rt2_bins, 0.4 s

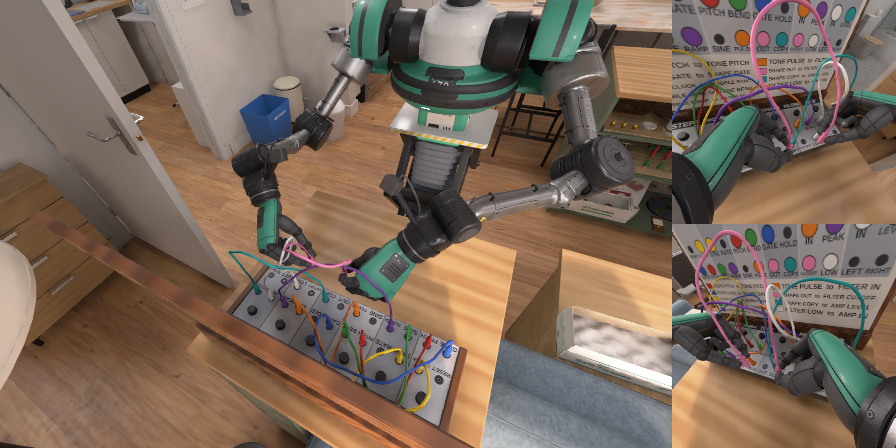R 603 -107 149, -12 70 -70, 99 6 -12, 0, tips 14 36 124, 16 56 126, 6 45 65, -10 42 58, -22 41 53. L 605 -20 152, -16 -68 -72, -99 8 14, 0, tips 13 -36 124, 16 -56 126, 6 -45 65, -10 -43 58, -21 -41 53. Base. Camera 877 145 635, -57 -37 -73, -46 88 -8

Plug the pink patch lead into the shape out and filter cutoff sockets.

0 147 128 103 112 109 159 255 128 130 127 128 126 127 128 128 127 128 129 127 128 129 127 147 127 100 147 111 97 255 129 126 127 128 130 127 128 128 127 128 128 127 128 128 127 128 128 128
